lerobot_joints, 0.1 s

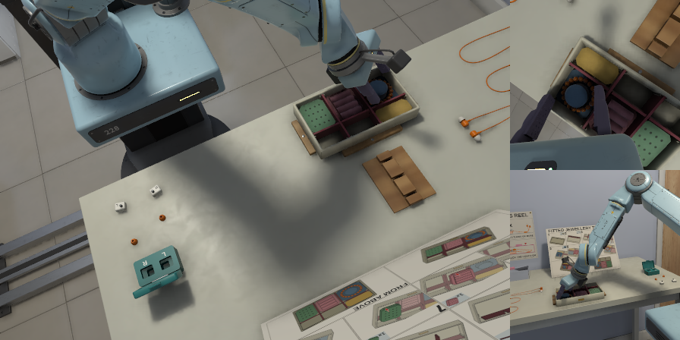R joints -20 50 46 117 76 -42 118, 408 438 822, 40 39 -83, 70 -72 0, 64. Torso joints 464. Base. Camera 750 136 1419, -45 7 -89, 40 91 -13
{"j1.pos": -20.1, "j2.pos": 50.0, "j3.pos": 46.0, "j4.pos": 116.8, "j5.pos": 75.8, "j6.pos": -41.9, "j7.pos": 117.8, "grip.pos": 89, "t1.pos": 463.6, "forward.pos": 0.0, "left.pos": 0.0, "turn_left.pos": 0.0}

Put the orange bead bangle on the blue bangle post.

{"j1.pos": -20.0, "j2.pos": 46.2, "j3.pos": 46.2, "j4.pos": 117.0, "j5.pos": 80.2, "j6.pos": -39.6, "j7.pos": 114.0, "grip.pos": 100, "t1.pos": 463.7, "forward.pos": 0.0, "left.pos": 0.2, "turn_left.pos": 0.0}
